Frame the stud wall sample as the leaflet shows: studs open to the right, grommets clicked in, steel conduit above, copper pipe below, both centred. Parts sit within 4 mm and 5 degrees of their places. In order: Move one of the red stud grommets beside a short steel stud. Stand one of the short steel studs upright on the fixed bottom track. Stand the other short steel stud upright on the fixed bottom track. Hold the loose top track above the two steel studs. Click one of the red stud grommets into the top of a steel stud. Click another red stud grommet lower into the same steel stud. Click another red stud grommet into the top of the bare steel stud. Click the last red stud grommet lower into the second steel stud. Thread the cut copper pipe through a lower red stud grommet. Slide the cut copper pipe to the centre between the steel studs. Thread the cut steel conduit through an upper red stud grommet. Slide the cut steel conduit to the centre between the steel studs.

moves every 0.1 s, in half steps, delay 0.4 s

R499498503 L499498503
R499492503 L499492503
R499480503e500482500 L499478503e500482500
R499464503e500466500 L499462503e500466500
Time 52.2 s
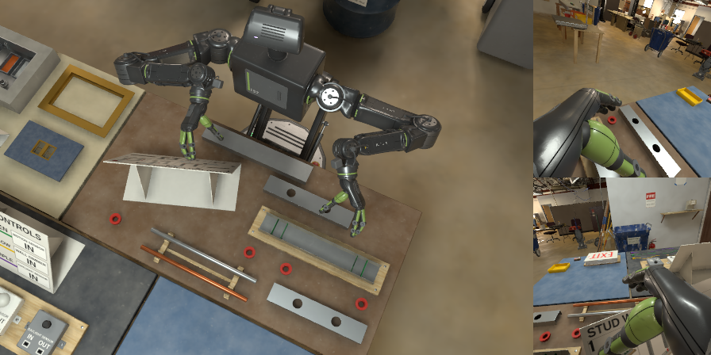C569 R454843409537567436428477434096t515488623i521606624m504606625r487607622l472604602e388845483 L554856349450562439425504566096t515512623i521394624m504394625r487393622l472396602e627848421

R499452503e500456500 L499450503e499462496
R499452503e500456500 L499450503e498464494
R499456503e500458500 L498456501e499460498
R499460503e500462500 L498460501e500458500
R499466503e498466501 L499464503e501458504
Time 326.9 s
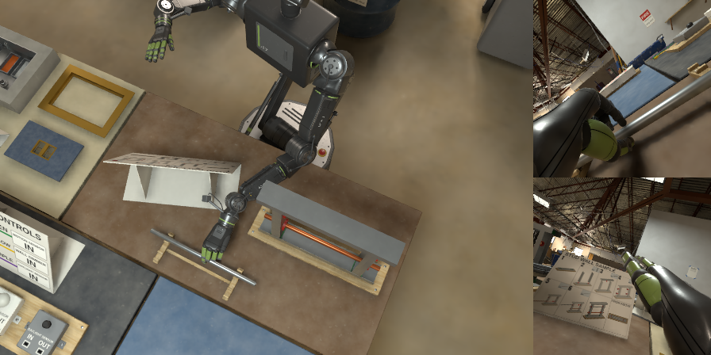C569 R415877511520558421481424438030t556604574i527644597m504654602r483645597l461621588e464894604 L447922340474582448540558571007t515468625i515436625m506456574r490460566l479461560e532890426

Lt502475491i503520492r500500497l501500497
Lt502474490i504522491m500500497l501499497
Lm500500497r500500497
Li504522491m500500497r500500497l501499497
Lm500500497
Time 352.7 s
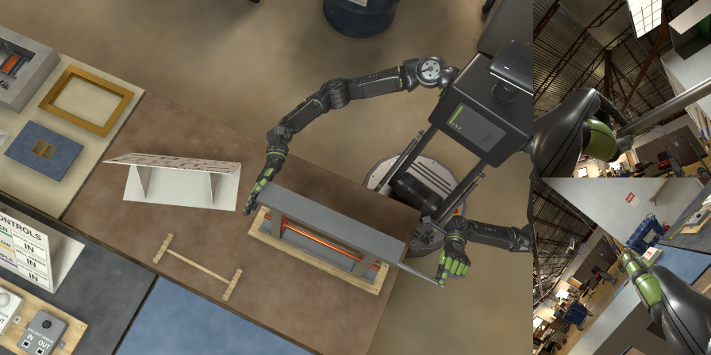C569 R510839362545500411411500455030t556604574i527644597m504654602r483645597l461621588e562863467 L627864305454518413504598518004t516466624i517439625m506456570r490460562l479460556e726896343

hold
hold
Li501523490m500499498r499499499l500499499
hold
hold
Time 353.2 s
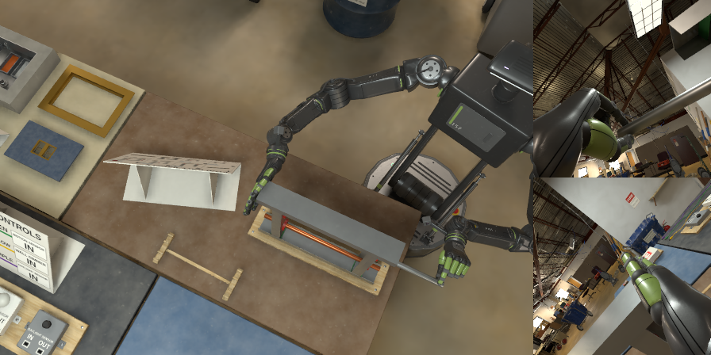C569 R510839362545500411411500455030t556604574i527644597m504654602r483645597l461621588e562863467 L627864305454518413504598518003t517466624i519439625m506456566r490460558l479460553e726896343

L503498500t503478492i503522491r500498499l500499499
L501498502
L498498504
L490496507
L481496511e476500498
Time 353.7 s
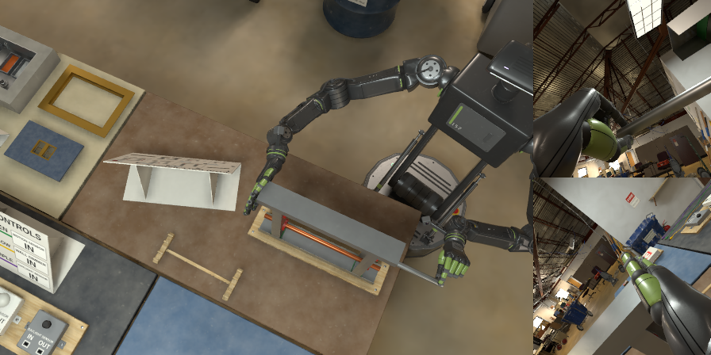C569 R510839362545500411411500455030t556604574i527644597m504654602r483645597l461621588e562863467 L626865305454518413504598518004t515466624i516439625m506455563r490458556l478459551e726896343

L473498514
L466498517
L462498520
L462498522
L465496520
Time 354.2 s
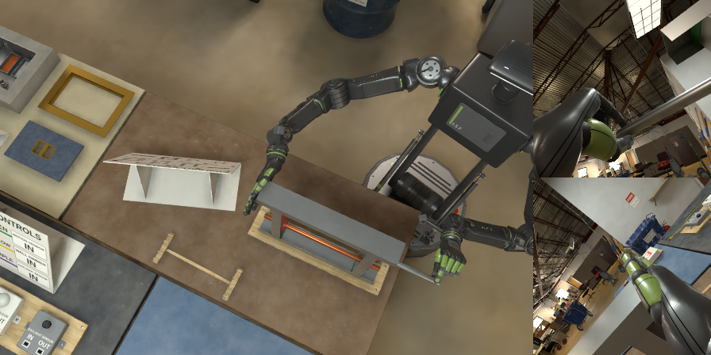C569 R510838362545500411411500455030t556604574i527644597m504654602r483645597l461621588e562863467 L623864307454518413504598518004t515466624i515440625m506455563r490457556l478458551e723896343

L470496517
L479498512
L489498508
L495498504
hold
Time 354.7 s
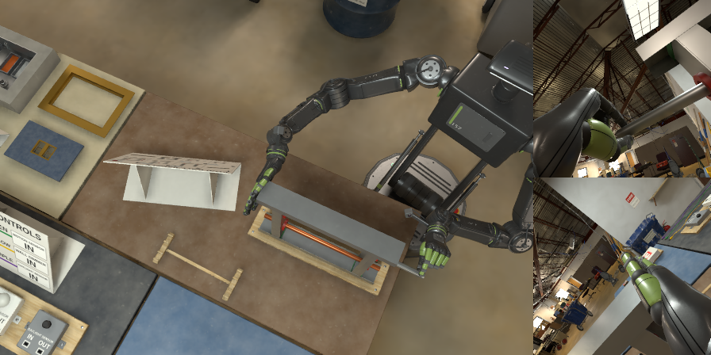C569 R510839362545500411411500455030t556604574i527644597m504654602r483645597l461621588e562863467 L612864312454518413504598518004t515466624i515439625m506455563r490457556l478458551e711899346

hold
hold
L500500503
R504496499 L496500505
L494498505
L492498506
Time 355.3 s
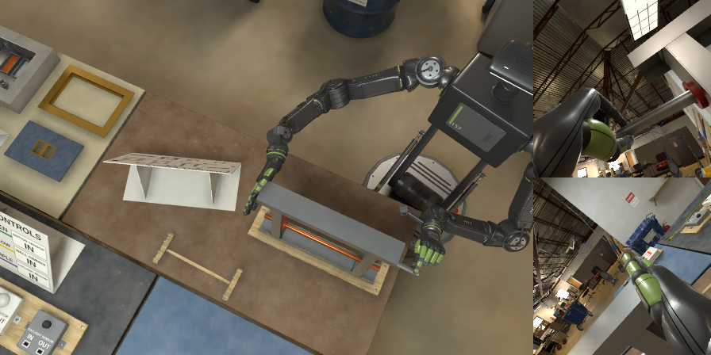C569 R510839362545500411411500455030t556604574i527644597m504654602r483645597l461621588e562863467 L609864314454518413504598518004t515466624i516439625m506455563r490457556l478458551e707899348

L490500507
L492500506
L497498502
L500498503
hold
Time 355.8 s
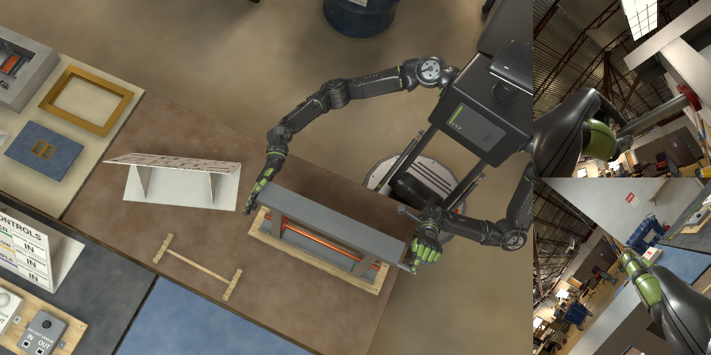C569 R510838362545500411411500455030t556604574i527644597m504654602r483645597l461621588e562863467 L607864316454518413504598518004t515466624i516439625m506455563r490457556l478458551e704899349

hold
hold
L498498501
L494498505
L484500509e480496500
L477500512
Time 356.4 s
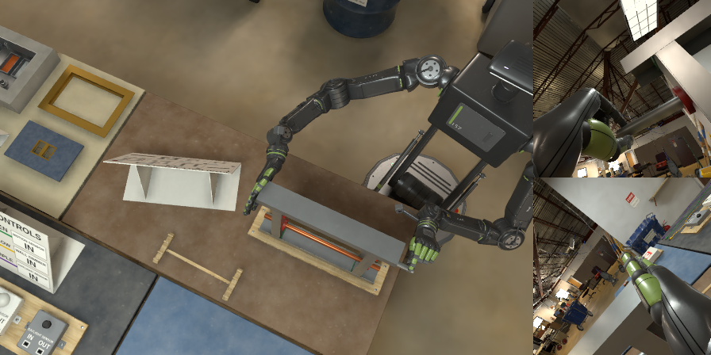C569 R510838362545500411411500455030t556604574i527644597m504654602r483645597l461621588e562863467 L606864316454518413504598518004t515466624i516439625m506455563r490457556l478458551e703900349

L470500517
L465500520
L462500520
L462500520
L467500516502500499500
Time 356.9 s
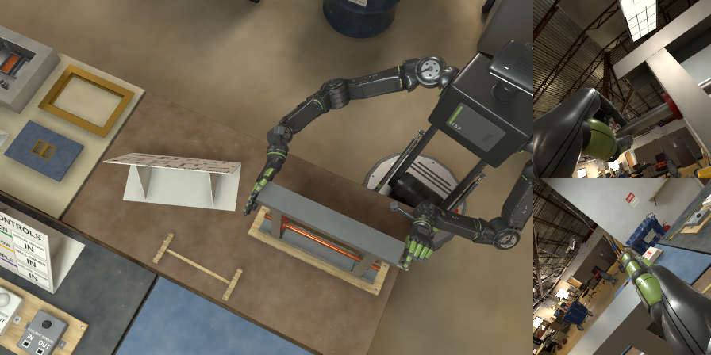C569 R510838362545500411411500455030t556604574i527644597m504654602r483645597l461621588e562863467 L601864318454518413504598518004t515466624i516439625m506455563r490457556l478458551e700899350

L473500514
L481500508
L489500505
hold
hold
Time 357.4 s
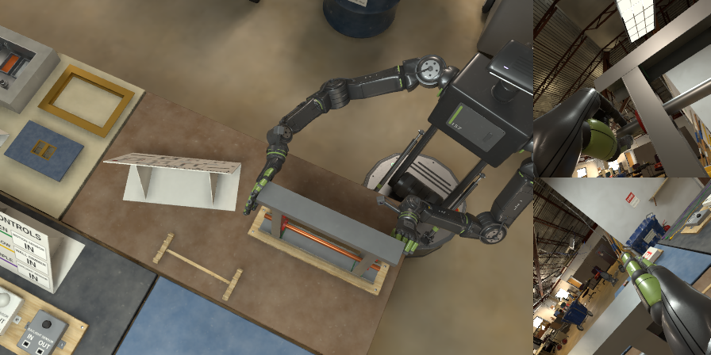C569 R510838362545500411411500455030t556604574i527644597m504654602r483645597l461621588e562863467 L591864324454518413504598518004t515465624i516439625m506455563r490457556l478458551e689898354

hold
Lt503489496i502512496
Lt500499500i500501500
Lt500502500i500498500
Lt500504500i500496500
Lt500509500i500493499m500500502r500501502l500501501
Lt500509500i499493499m500503504r500504504l501503503
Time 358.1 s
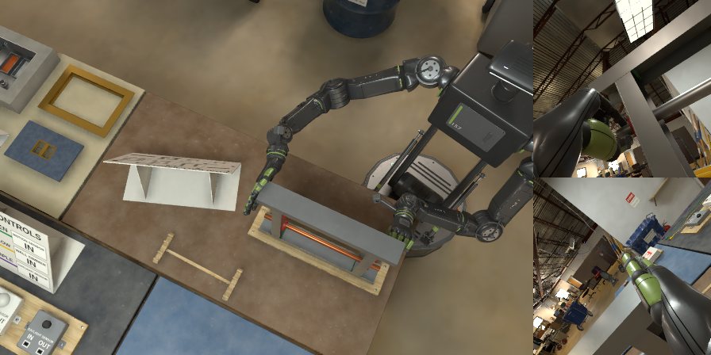C569 R510838362545500411411500455030t556604574i527644597m504654602r483645597l461621588e562863467 L588864325454518413505598518004t515466624i516439625m506455563r490457556l478458551e686898356

Lt500506500i499496500m500500506r500501505l500501504
Lm500500506r500501503l501502504
Li500501500m500500506r500500506l501501506
Lm500500505
Lm500501503r500501505
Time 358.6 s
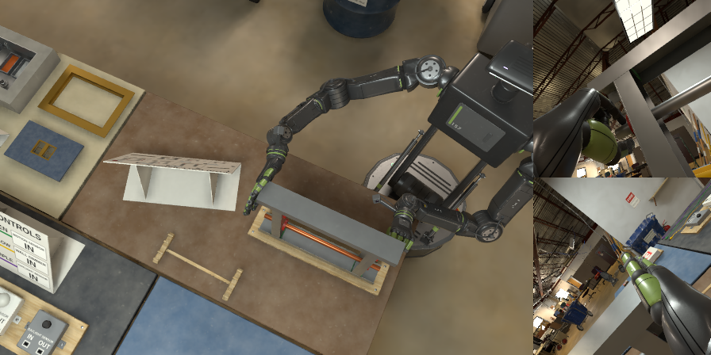C569 R510838362545500411411500455030t556604574i527644597m504654602r483645597l461621588e562863467 L588864325454518413505598518016t515475624i515430625m506457566r490459558l478460552e686898356

Li500501500m500500502r500500502
hold
Lm500499501
hold
hold
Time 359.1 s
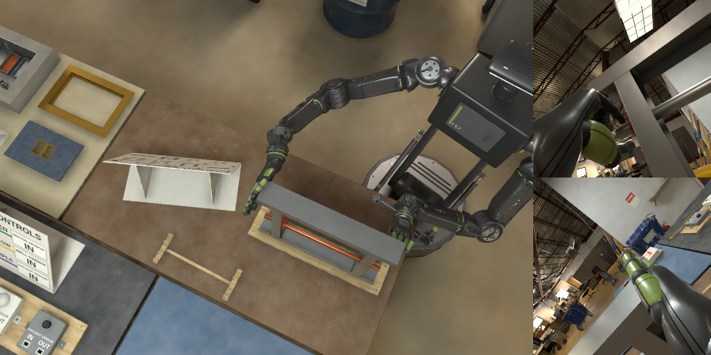C569 R510838362545500411411500455030t556604574i527644597m504654602r483645597l461621588e562863467 L588864325454518413505598518017t515476624i515430625m506457573r490460565l479461559e686898356

hold
R500496503 L510498497
R492496506 L519498496
R483496510 L531498492
R474498516 L543496491e534504483
R469498522 L552494497
R469494532 L559494510
R482490550 L563492529
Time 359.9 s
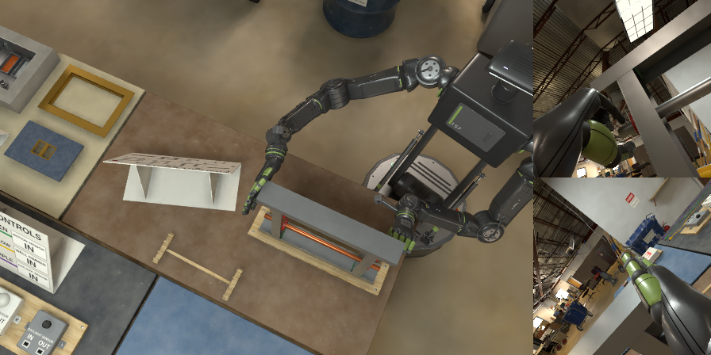C569 R508838363545500411411500455030t556604574i527644597m504654602r483645597l461621588e562862466 L591864324454519413505598518017t515476624i515430625m506456574r490460566l479461559e690899355

R495488568 L564488548
R508486583 L562486562e532516514
R518482593 L561484567e527516517
R523484587501500502500 L555486559e521516519
R521484574 L546490546e516514518
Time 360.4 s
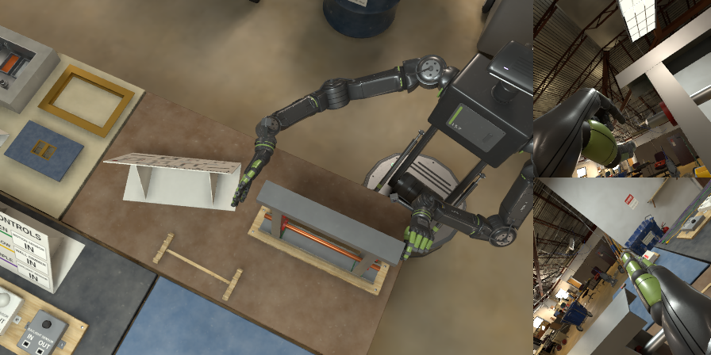C569 R501838372545500411411500455030t556604574i527644597m504654602r483645597l461621588e562861470 L606863327454519413505598519017t515476624i515430625m506456574r490460566l479461559e702903354

R516488550 L531494529e509508513
R511492529 L520494518
R507496513
L504498502
hold
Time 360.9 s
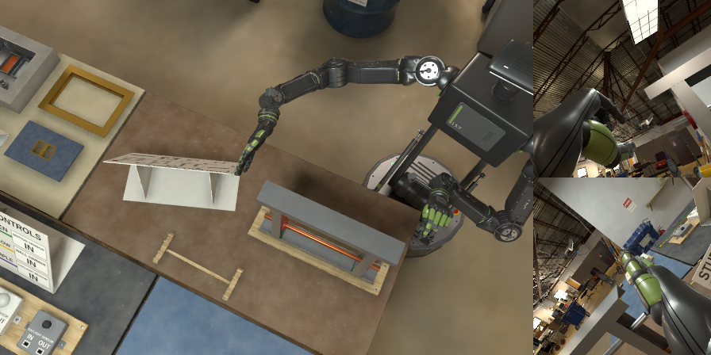C569 R505834395544501410410500456030t556604574i527644597m504654602r483645597l461621588e564861490 L620859343454518413504598518017t515476624i515430625m506456574r490460566l479461559e708906358

R503496500
hold
hold
hold
hold
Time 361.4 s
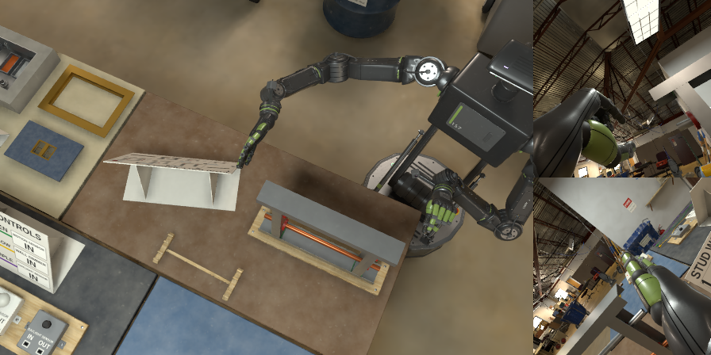C569 R505834397545501411411500455030t556604574i527644597m504654602r483645597l461621588e565861492 L621859344454518413504598518017t515476624i515430625m506456574r490460566l479461559e708907359

hold
hold
L503498500
hold
hold
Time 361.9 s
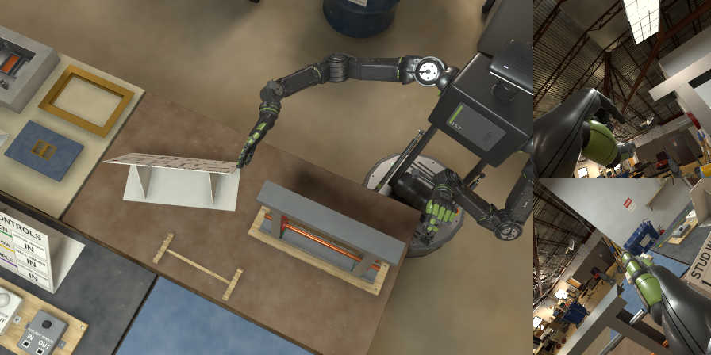C569 R505834397545500411411500455030t556604574i527644597m504654602r483645597l461621588e565861492 L621859344454518413504598518017t515476624i515430625m506456574r490460566l479461559e708907359

hold
hold
hold
hold
hold
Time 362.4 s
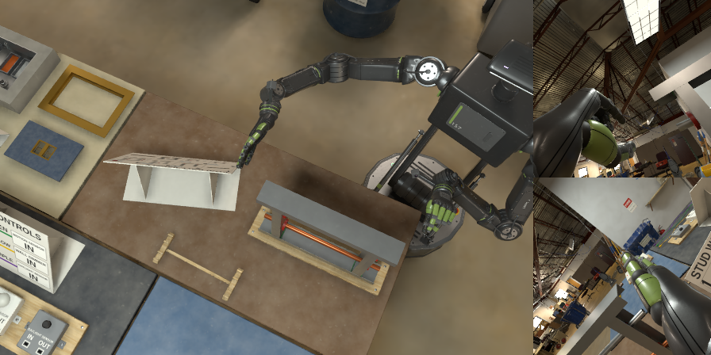C569 R505834397545500411411500455030t556604574i527644597m504654602r483645597l461621588e565861492 L621859344454518413504598518017t515476624i515430625m506456574r490460566l479461559e708907359

done
